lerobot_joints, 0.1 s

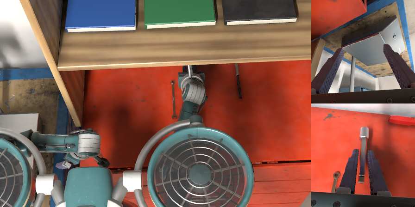R joints 60 -3 26 52 -6 -56 157, 632 -261 55, 81 0 -59, 0 -100 0, 17. L joints 96 17 -93 111 79 -115 155, 331 128 71, 27 46 -85, -90 43 -5, 80. Torso joints 688. Camera -237 -190 1409, 48 3 -88, -3 -100 -5
{"right_j1.pos": 59.6, "right_j2.pos": -2.8, "right_j3.pos": 26.5, "right_j4.pos": 52.2, "right_j5.pos": -5.8, "right_j6.pos": -56.2, "right_j7.pos": 157.0, "right_grip.pos": 22, "left_j1.pos": 96.1, "left_j2.pos": 17.3, "left_j3.pos": -92.9, "left_j4.pos": 110.5, "left_j5.pos": 79.3, "left_j6.pos": -115.2, "left_j7.pos": 155.0, "left_grip.pos": 100, "t1.pos": 688.3}

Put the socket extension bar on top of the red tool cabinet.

{"right_j1.pos": 60.1, "right_j2.pos": -2.8, "right_j3.pos": 26.4, "right_j4.pos": 53.3, "right_j5.pos": -6.0, "right_j6.pos": -57.7, "right_j7.pos": 157.0, "right_grip.pos": 0, "left_j1.pos": 96.1, "left_j2.pos": 17.3, "left_j3.pos": -92.9, "left_j4.pos": 110.5, "left_j5.pos": 79.3, "left_j6.pos": -115.2, "left_j7.pos": 155.0, "left_grip.pos": 100, "t1.pos": 688.3}
